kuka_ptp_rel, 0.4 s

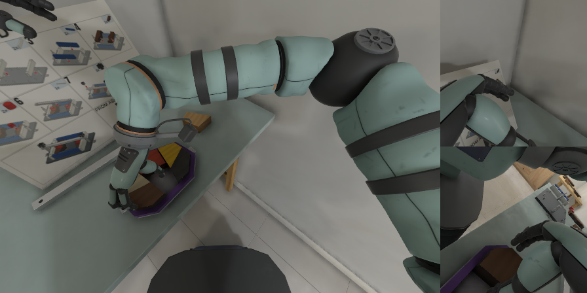R joints 118 21 -80 92 -66 74 101, 315 150 60, -1 -3 -100, -82 58 -1, 67, tips 12 -1 105, 18 79 106, 4 79 105. L joints 150 114 -100 127 -95 59 -107, 470 245 301, 28 -77 -57, -94 -34 0, 81, tips 13 9 104, 17 -87 105, 3 -88 105. Torso joints 150. Base. Camera 206 1 368, 57 -2 -82, -2 -100 1

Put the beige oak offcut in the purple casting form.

R: PTP_REL {A1 3.64, A2 5.41, A3 -4.89, A4 -2.88, A5 -0.75, A6 28.88, A7 -30.05}
R: GRIP(66.8)
L: PTP_REL {A1 0.03, A2 0.16, A3 0.04, A4 0.05, A5 0.06, A6 0.07, A7 -0.12}
